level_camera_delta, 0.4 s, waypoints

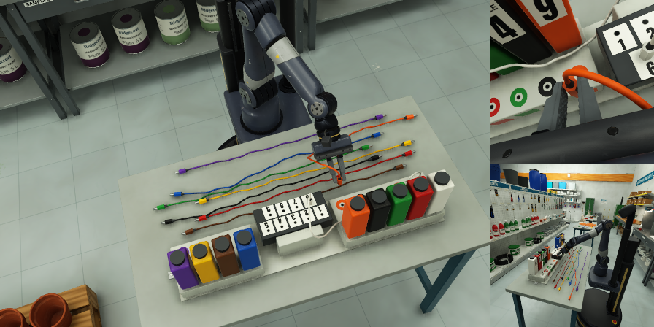R 156 1299 779, 19 72 -67, -98 6 -21, 15. Base. Camera 1443, -8 83 54, 100 10 0

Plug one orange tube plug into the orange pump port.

R510523463496492507485 B500500500
